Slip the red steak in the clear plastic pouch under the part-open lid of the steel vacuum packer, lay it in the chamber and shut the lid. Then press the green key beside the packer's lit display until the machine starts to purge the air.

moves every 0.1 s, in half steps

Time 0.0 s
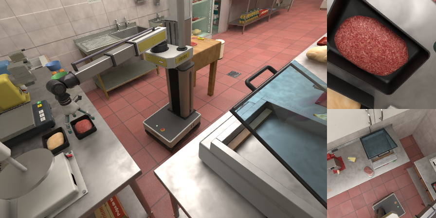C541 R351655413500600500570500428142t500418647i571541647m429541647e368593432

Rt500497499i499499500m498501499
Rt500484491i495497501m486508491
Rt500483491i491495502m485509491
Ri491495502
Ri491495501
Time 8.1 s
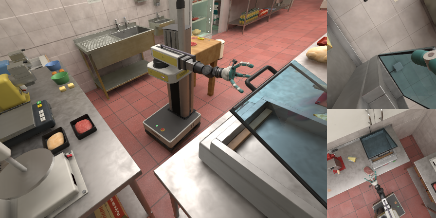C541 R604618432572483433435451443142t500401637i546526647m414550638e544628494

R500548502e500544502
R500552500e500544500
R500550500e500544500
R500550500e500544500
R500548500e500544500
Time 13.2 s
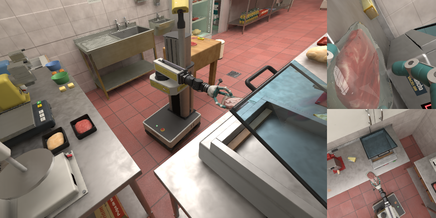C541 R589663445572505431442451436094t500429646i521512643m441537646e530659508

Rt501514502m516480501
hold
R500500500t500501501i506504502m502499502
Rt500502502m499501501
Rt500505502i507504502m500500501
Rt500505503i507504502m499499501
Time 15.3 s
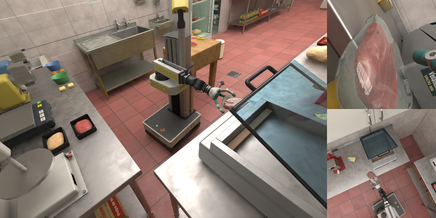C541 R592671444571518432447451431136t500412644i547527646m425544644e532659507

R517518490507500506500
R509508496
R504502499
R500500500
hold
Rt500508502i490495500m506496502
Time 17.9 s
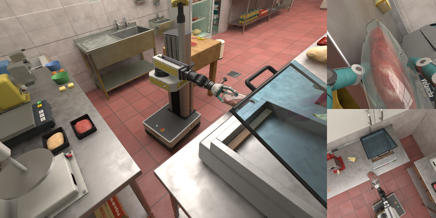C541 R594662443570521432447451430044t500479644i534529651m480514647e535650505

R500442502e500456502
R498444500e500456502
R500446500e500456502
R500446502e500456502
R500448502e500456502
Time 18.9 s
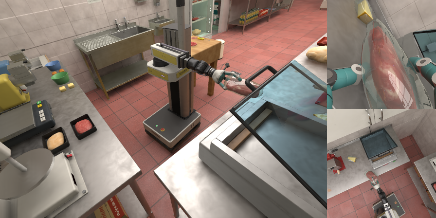C541 R593636443570520432447451431044t500479644i534529651m480514647e535625505

R500448502e500456502
R500448500e500456500
R500448502e500456500
R500448502e500456502
R500448502e500456502
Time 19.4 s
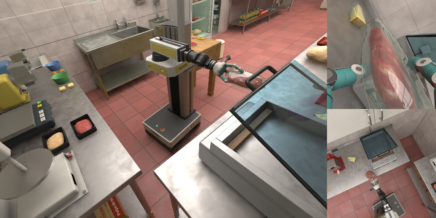C541 R593623443570520432447451431044t500479644i534529651m480514647e535612505

R500448500e500456500
R500446500e500456500
R500448502e500456500
R500456502e502456500
R500464502e502460500
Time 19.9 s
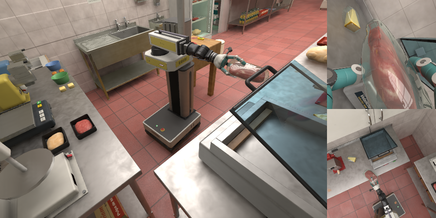C541 R593612443570521432447451431044t500479644i534529651m480514647e535600505

R500476500e502474500
R500488500e502488500
Re500496500
R500496502
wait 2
R496496499
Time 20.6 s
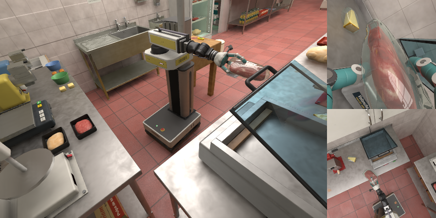C541 R593610443570521432448451430044t500479644i534529651m480514647e535597505

R478498491500502500500
R456500479
R436498466500502500500
R422494455499502498500
R415490443497502497500
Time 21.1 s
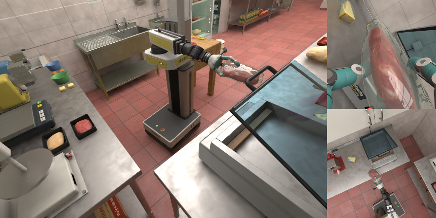C541 R581610435569521431446451431044t500479644i534529651m480514647e525597500

R415486434495502497500
R418484429495502497500
R421486428495504495500
R423488426497506497500
R425492427498506500500
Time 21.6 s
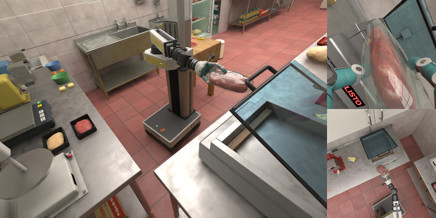C541 R559607415568517429443451434044t500479644i534529651m480514647e509597484

R427498427500508500500
R430502432500510500500
R440504442500510500500
R450504453501508502500
R459504464501508502500
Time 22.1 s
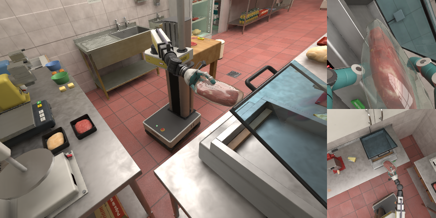C541 R542608398563519424439451437044t500479644i534529651m480514647e499597470

R467502474501506502500
R481500485500504500500
hold
R500496502
hold
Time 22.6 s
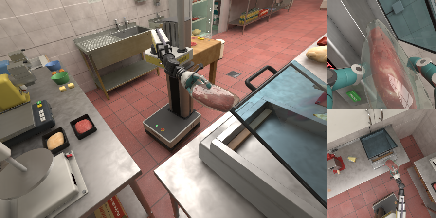C541 R537609394560520423438451439044t500479644i534529651m480514647e496597467

hold
hold
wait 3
R514496483
R532496462
R544498445
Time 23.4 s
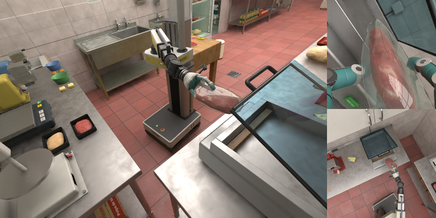C541 R542609388560520423438451439044t500479644i534529651m480514647e499597463

R547498439
R546496435
R548496435
R547496439
R545496441
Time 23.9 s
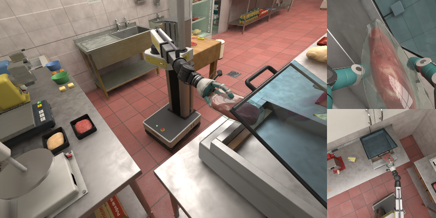C541 R555609371560520423438451439044t500479644i534529651m480514647e511597445

R545496441
R543496440
R542500444500500500500
R542504446501500502500
R540506446503500503500
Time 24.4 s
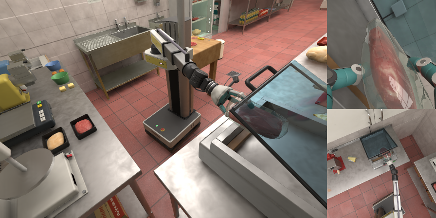C541 R567610355560522423438451438044t500479644i534529651m480514647e523597429

R540508446503500503500
R539510448505500503500
R539510450505500505500
R536512451505500505500
R536514453507500506500
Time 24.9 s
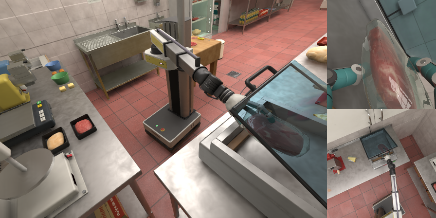C541 R578615341559529424440452436044t500479644i534529651m480514647e534597414

R535516455507500506500
R533518455509500506500
R533520456509500506500
R531520458510500509500
R528520461510500509500
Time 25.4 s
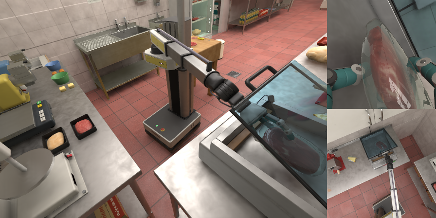C541 R588621329556540428444454431044t500479644i534529651m480514647e544596400

R524520467509500506500
R512524484509500506500
R500524502510500509500
R493518511510500509500
R496516509509500506500
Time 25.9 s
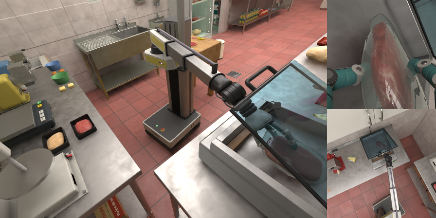C541 R589627327553550432447457427044t500480644i532531650m478513648e548596393

hold
hold
R501506502501498502500
hold
R500506500t500488501i500486498m490506501
Rt500476503i500481498m481511503
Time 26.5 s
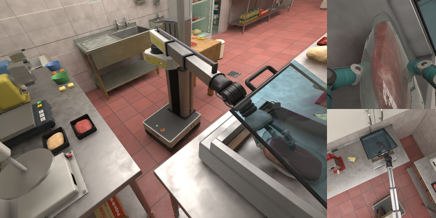C541 R589628327552551432447457427048t500474645i531529649m474512649e549596393

Rt500471504m480513503
Rt500471501i499487498m481514501
Rt500470498i498492498m481516499
Rt500470495i499491497m482518497
Rt500471492m483519495
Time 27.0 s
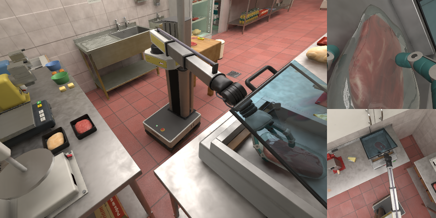C541 R589628327552552433448457426099t500427644i532509646m442534650e549596393

R500502502t500484497i500496499m483518493
Rt500495501m482515491
Rt500501503m480511489
Rt500498501m480506488
Rt500495499m485500492
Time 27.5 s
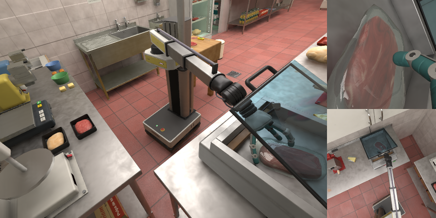C541 R589629327552552433448457426129t500415644i532506646m414551636e549597393

R500500500t500493498m494499498
Rt500493498m502498503
Rt500494498m508497507
R500500500502500500500t500493497m512495509
R500500500t500495497
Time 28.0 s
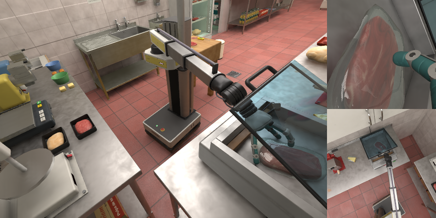C541 R589629327552553433448457426132t500405640i532506646m418548641e549596393

Rt500497498m507497504
hold
hold
hold
R487486493493500494500
R476472490486500490500
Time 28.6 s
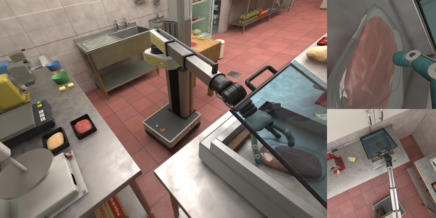C541 R588628327553551432447457427131t500403639i532506646m422546643e548596393

R467460502480500487500
R466452521479500485500
R462450538479500483500t500499499
R459454550481500485500
R458456554480500487500
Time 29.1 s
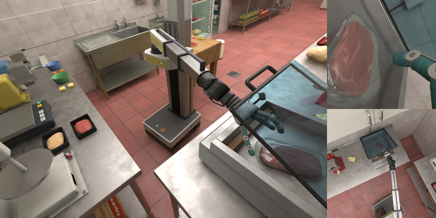C541 R579616333558531425441453434131t500402638i532506646m423546644e536596403

R458456554482500488500
R458460556482500488500
R457464558484500488500
R457470560488500491500
R455478561491500494500
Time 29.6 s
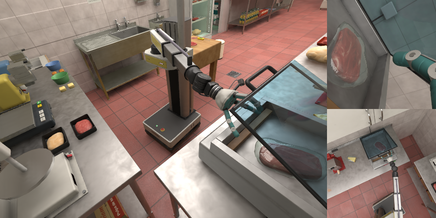C541 R567605348561514422436450441131t500402638i532506646m423546644e523597421

R455480561493500494500
R457482560495500495500
R461486550497500497500
R467490542497500497500
R482494524
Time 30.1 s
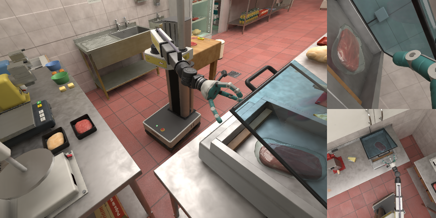C541 R556601362561508421434450444131t500402638i532506646m423546644e513596436

hold
hold
hold
hold
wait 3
R516488512495498497500t500522509i503514501m509493503
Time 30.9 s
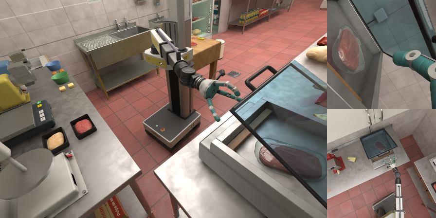C541 R555601363561507421434450444131t500402638i532506646m423546644e512597437

R531474526489496493500t500526509m512492503
R541458536484494488500t500526507m514491502
R540444538479492483500t500516502m511494500
R526432529474494479500t500512500m510494500
R507424520471498477500t500511500i501501500m509495500
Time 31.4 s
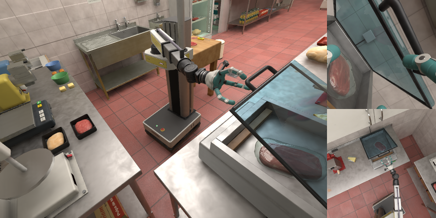C541 R564588372565487425430451448100t500434647i535520647m441534647e518597442

R492422515471500477500t500511500m509494500
R486424515471500477500t500511500m510494500
R487424513471500475500t500510500m510494500
R487426509469500474500t500509500m510494500
R501430496471500477500t500508500m510494500
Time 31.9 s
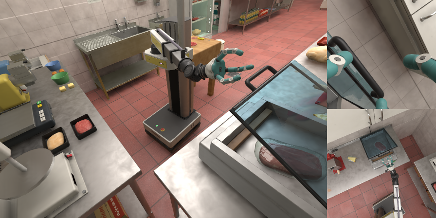C541 R562568376558453433419456461079t500450647i536521647m455526647e519597441

R513436480473500477500t500504500m509495500
R526450467478500480500t500505500m504498500
R532464460483500486500t500501500i499500500m501500500
R533480458t500507499i492495498m507496499
R529496464498500500500t500501500i501500500m501499500
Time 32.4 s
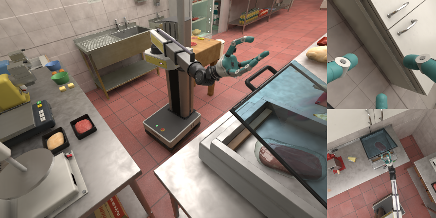C541 R568556368549434443413463468067t500457647i534520646m463522647e530597427

R519514480507500506500t500504499i496498499m505497499
R508528494516500512500t500499500i504502501m499501500
R499538504519500517500
R496544507521500517500t500499501i503502501
R495552505524500518500
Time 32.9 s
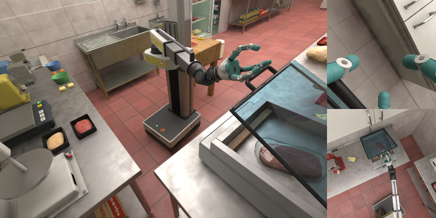C541 R570564366556447436417457464063t500459646i535520647m471524646e529597429

R497560503526500521500m494499501
R499568498528500521500m489495501
R502570492528500521500t500497500m488494501
R505570487527500523500t500496500m486492501
R509572481525500523500t500495501m485492502
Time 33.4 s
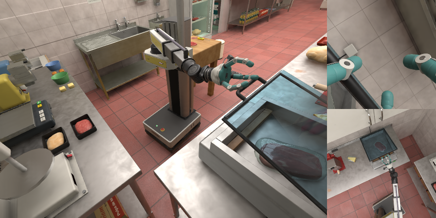C541 R568580369564475427426452453061t500462646i535520647m472526646e522596438

R510570482526500521500t500494501m484492501
R512570482524500518500t500494501m486495501
R509564488524500518500m487494500
R507560489524498518500m489493500
R509556490523498516500t500499500
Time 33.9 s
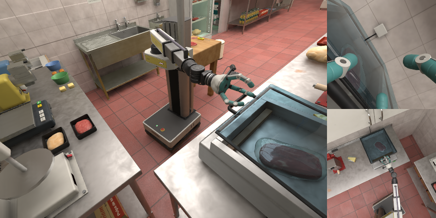C541 R570599367565504424436449443069t500456647i535520647m463521647e523596438

R509548490520498513500t500501500i499499500m496496500
R508540492516498510500t500506499i493496498m507496498
R506534491515498508500t500512498i487493497m515493497
R506526491513498505500t500514497i485492496m518491495
R504520493509500504500t500507499i494496499m508495498
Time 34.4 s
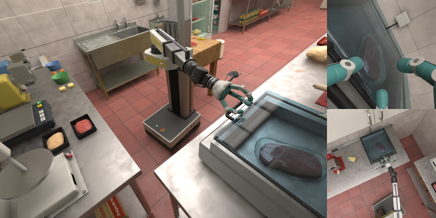C541 R571610366564522426442451435045t500467645i525515644m474516645e524596436

R504514493505500503500t500499500i502501500m499500500
R504510493503500503500t500495501i507504502m493503502
R503508495503500503500t500493502i508504502m492503503
R503510495503500505500i506504502m492503502
R503510497t500492502i505503501m492503502
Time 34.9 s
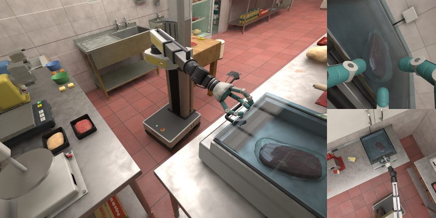C541 R571613365563527427443452433048t500469645i530517646m474517645e525596434

R503508497501498502500t500492502m492502501
R502506499501498502500i503501500m493502501
Ri502501500
R502502499
Rt500492501m494501501
R498500500500500500500i501501500m493501501
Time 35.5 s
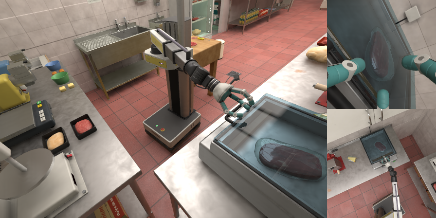C541 R571614365563529428444452432054t500467645i534519646m472519645e525596434

R483496510498500500500t500483504i509506502m485506503
R461492524497500497500t500465505i525515503m470515504
R436496536t500455501i531518501m466517501
R418506540501500502500t500468498i528516498m466517497
R406526539510498511500t500477496m472513494
